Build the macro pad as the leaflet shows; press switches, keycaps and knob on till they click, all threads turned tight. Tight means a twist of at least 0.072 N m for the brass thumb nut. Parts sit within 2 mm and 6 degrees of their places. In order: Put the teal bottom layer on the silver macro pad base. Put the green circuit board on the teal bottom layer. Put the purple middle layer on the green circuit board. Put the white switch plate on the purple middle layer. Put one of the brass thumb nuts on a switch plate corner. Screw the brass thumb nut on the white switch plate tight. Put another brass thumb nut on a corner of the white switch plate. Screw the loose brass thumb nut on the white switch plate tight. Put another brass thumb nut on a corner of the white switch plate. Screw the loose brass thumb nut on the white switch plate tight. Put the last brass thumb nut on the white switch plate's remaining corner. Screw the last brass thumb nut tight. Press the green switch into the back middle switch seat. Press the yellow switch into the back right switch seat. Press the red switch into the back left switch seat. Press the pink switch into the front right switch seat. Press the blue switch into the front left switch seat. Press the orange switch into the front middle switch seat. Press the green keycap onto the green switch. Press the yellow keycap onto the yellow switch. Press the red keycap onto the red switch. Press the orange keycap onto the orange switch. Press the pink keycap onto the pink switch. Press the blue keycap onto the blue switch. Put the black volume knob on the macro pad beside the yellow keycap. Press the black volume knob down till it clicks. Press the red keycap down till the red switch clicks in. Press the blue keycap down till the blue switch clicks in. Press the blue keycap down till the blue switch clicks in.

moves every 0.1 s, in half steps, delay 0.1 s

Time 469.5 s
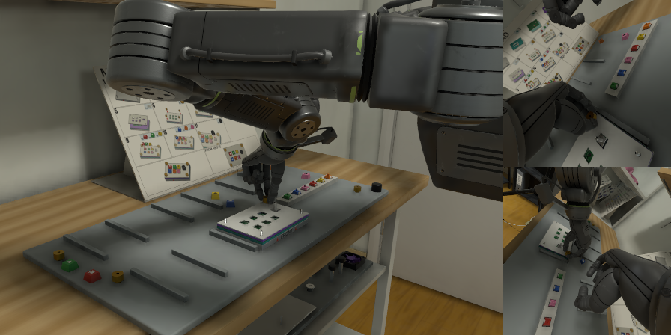C517 R527553481500600500415500447010t515523590i514556591m506536562r492534555l482533550e614492515 L510576454500600500545500410009t512472604i520451605m505451605r492466551l483468546e473506379

hold
hold
Lr499499498l500499499
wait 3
Lr500499499l500499499
hold
hold
Lt500496499i500502499m499501499r500501501l500501501
Lt500504500i503497500m497497500r500501502l500501502
Lt501505500i503496500r500501503l500501503
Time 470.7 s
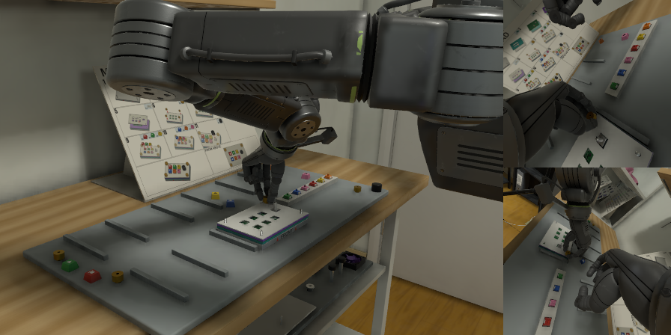C517 R527553481500600500415500447010t515523590i514556591m506536562r492534555l482533550e614492515 L510576454500600500545500410010t512473604i521451605m505450605r492465548l482466544e473506379

Lt502504500i501496500m497498500
Lt504502500i498496500m497501500r500500502l501500502
Lt504500500i497497500m497502500
Lt503498500i497499500m499503500r500500501
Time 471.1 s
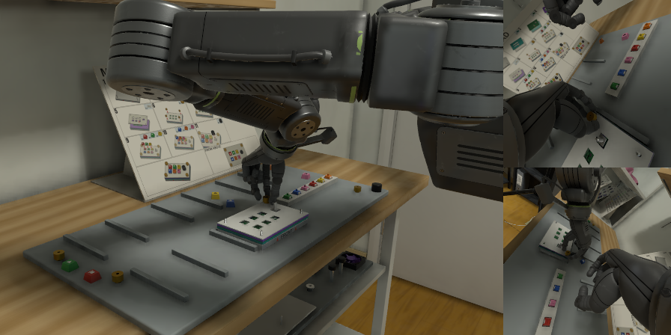C517 R527553481500600500415500447010t515523590i514556591m506536562r492534555l482533550e614492515 L510576454500600500545500411017t515477604i521447605m501449605r492466551l482467547e473506379

Lt501494499i497503499m501504499r500500501l500500501
Lt499489498i497507499m503506499
Lt498487497i498509498m504507498r500500501
Lt496491498i499508498m503504499
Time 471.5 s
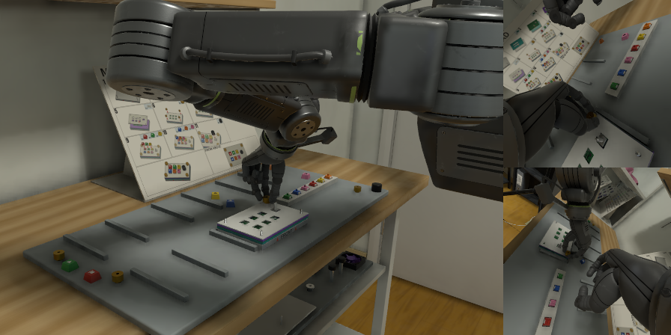C517 R527553481500600500415500447010t515523590i514556591m506536562r492534555l482533550e614492515 L510576454500600500545500411008t517472604i518449605m502453605r492466552l482467547e473506379

Li500508498m502503499
Lt495491498m501502499
Li501508498m501502498r500500501l501500501
Lt495490497i501508498m502502498
